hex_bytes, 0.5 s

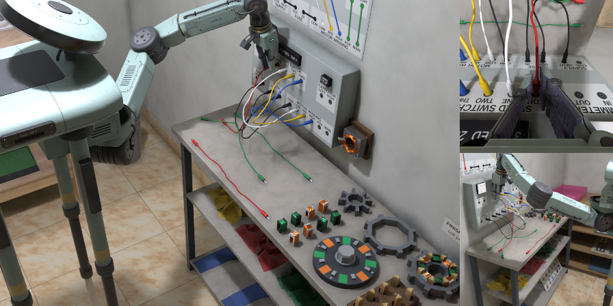R 144 939 1664, 23 96 15, -55 0 83, 10. Base. Camera 1223, 1 62 78, 100 -1 0

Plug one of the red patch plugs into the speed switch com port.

7C77FB81380579C7FCFFF800800800
